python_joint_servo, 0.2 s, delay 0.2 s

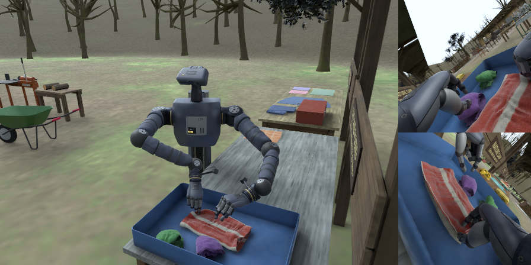R joints 88 10 -116 98 35 -69 106, 546 39 827, 14 0 -99, 99 8 14, 7, tips 15 30 124, 15 62 126, 6 44 74, -10 40 66, -22 39 59. L joints 64 36 -68 58 140 -43 -81, 700 139 913, 28 -52 -81, -38 72 -59, 6, tips 15 -32 124, 16 -62 126, 6 -44 74, -10 -40 66, -21 -39 59. Torso joints 663. Base. Camera 1608 132 1616, -94 -7 -34, -7 100 -2
right.servo_j([1.537, 0.169, -2.027, 1.710, 0.611, -1.213, 1.847])
right.gripper.move(0.007)
right.move_thumb(0.015, 0.030, 0.124)
right.move_index(0.015, 0.062, 0.126)
right.move_middle(0.006, 0.044, 0.074)
right.move_ring(-0.010, 0.040, 0.066)
right.move_little(-0.022, 0.039, 0.059)
left.servo_j([1.117, 0.628, -1.183, 1.012, 2.451, -0.757, -1.406])
left.gripper.move(0.006)
left.move_thumb(0.015, -0.032, 0.124)
left.move_index(0.016, -0.062, 0.126)
left.move_middle(0.006, -0.044, 0.074)
left.move_ring(-0.010, -0.040, 0.066)
left.move_little(-0.021, -0.039, 0.059)
torso.move(0.663)
base.move(0.000, 0.000, 0.000)

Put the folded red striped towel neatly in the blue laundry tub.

right.servo_j([1.529, 0.169, -2.032, 1.705, 0.565, -1.215, 1.867])
right.gripper.move(0.000)
right.move_thumb(0.015, 0.037, 0.125)
right.move_index(0.017, 0.050, 0.125)
right.move_ring(-0.010, 0.041, 0.066)
right.move_little(-0.021, 0.039, 0.060)
left.servo_j([1.117, 0.626, -1.183, 1.010, 2.451, -0.758, -1.407])
left.move_index(0.015, -0.062, 0.126)
left.move_ring(-0.010, -0.041, 0.066)
